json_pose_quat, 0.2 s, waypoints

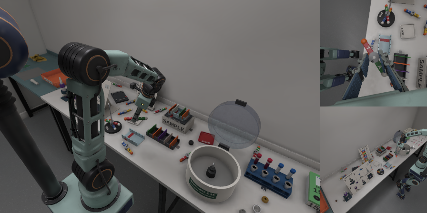R 383 138 1101, -6 41 -91, 92 37 10, 29. Base. Camera -128 -385 1687, 66 47 -58, 60 -80 2
{"arm": {"position": [0.383, 0.138, 1.101], "rotation": [0.143, -0.538, -0.815, -0.157], "gripper": 0.029}, "base": [0.000, 0.000, 0.000]}

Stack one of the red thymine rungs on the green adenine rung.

{"arm": {"gripper": 0.019}, "base": [-0.005, 0.023, 0.000]}
